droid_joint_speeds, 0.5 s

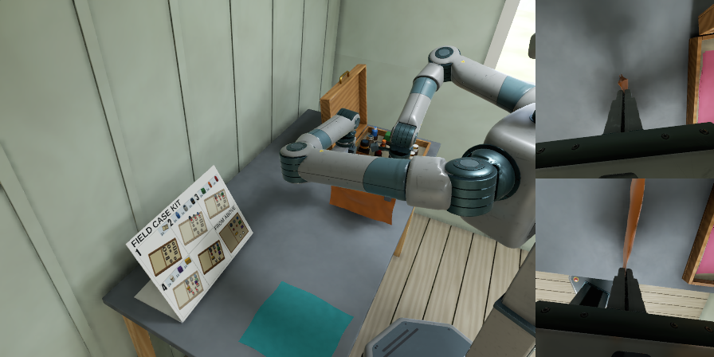R joints 96 11 -116 124 -100 66 -89, 408 1 137, 0 0 -100, 39 -92 0, 2. L joints 77 25 -89 99 77 -88 98, 586 75 137, 0 0 -100, 39 -92 0, 2. Torso joints 796. Base. Camera -209 993 1045, 64 -47 -61, -59 -81 0

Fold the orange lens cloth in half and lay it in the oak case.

[0.00, -0.01, 0.00, 0.00, 0.00, 0.00, 0.01, 0.97, 0.00, 0.01, 0.00, 0.02, 0.00, 0.00, 0.01, 0.97, 0.000, 0.107, -0.244, 0.001]
